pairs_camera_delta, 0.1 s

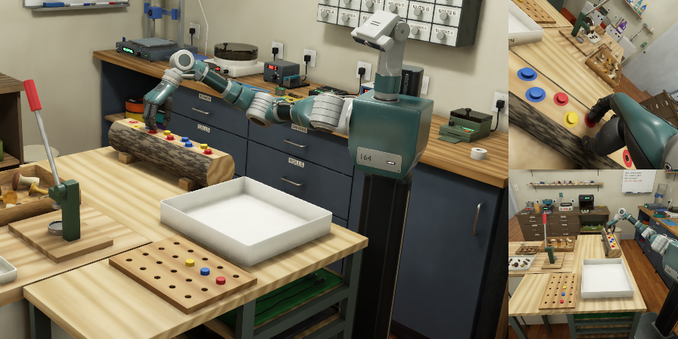R -310 -146 2265, -8 94 34, -65 21 -73, 32, tips 15 22 125, 23 69 124, 5 70 124, -10 40 66, -21 39 60. Base. Camera 800, 6 -94 -34

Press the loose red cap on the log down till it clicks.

position x=+3 y=+21 z=+13 rotation rx=+1.1 ry=+0.7 rz=-1.6 grip=+2 thumb thumb_x=+0 thumb_y=+0 thumb_z=+0 index index_x=+1 index_y=+2 index_z=+1 middle middle_x=+0 middle_y=+2 middle_z=+2 ring ring_x=+0 ring_y=-1 ring_z=+0 little little_x=+0 little_y=+0 little_z=+0 | base forward=+0 left=+0 turn_left=+0.0
